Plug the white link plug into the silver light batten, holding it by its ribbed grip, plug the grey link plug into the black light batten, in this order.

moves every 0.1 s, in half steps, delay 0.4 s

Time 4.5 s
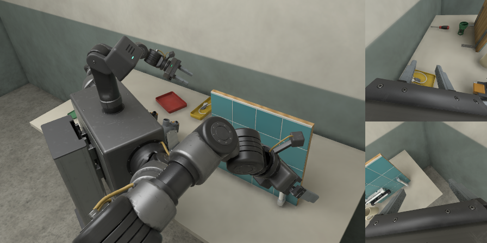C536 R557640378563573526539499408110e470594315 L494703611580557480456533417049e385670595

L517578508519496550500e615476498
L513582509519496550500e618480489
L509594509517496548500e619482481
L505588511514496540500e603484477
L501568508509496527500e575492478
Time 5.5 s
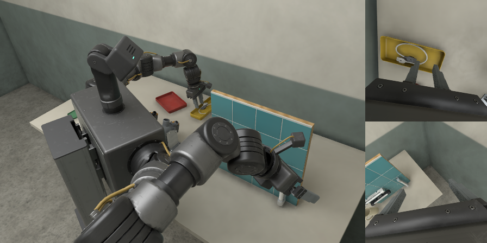C536 R558641378563573525539499408110e470594315 L503746616511599506438511423034e440666594

hold
hold
L498500500
hold
L500502500500500500488
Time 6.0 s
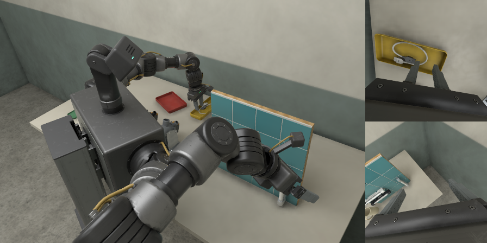C536 R557640378563573526539499408110e470594315 L503749616508599507438511422034e443664593

L500510498
L498522496500500502487
L500534496
L502540496502502500500
L502534498
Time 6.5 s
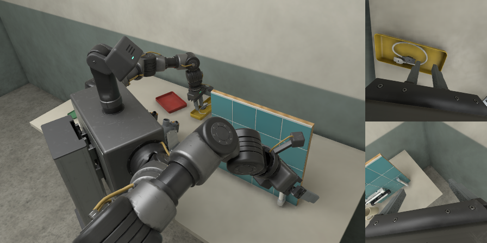C536 R557640378563573526539499408110e470594315 L503750616508599507438511422023e442664593

L502526502
L502518502
L500512500
L500506500
L500506500
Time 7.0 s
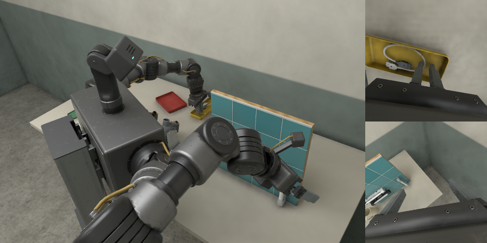C536 R557640378563573526539499408110e470594315 L503758615507599508437511423017e444669592

hold
L500506500498500500483
hold
hold
hold
hold
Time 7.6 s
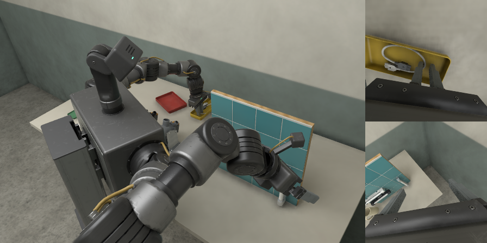C536 R557640378563573526539499408110e470594315 L503759616507599508437511423017e445670591

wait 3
L498486500502500500500
L500462502504500496500
L504430504509500493500
L504410504511500491500
L502402504511502491500e470442521
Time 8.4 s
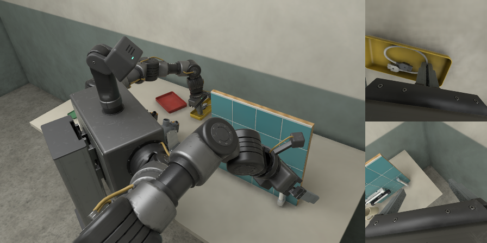C536 R557640378563573526539499408110e470594315 L504759616508599508437511423004e445670591

L504402504511502491500e470428519
L506402503511500491500e474418515
L504404496509500493500e481424512
Re500500498 L505402487509502493500e483426506
L507408475507502493500e488428501
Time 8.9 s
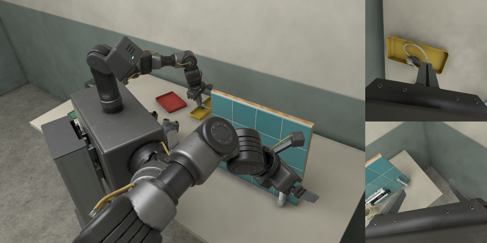C536 R557640378563573526539499408110e470594315 L504744616513598515438519424003e437661596

L509414459505504492500e490426497
L510422445503504494500e501420490
L511434433500506496500e507428487
L510440425498506498500e512432483
L511444421496506500500e519432478
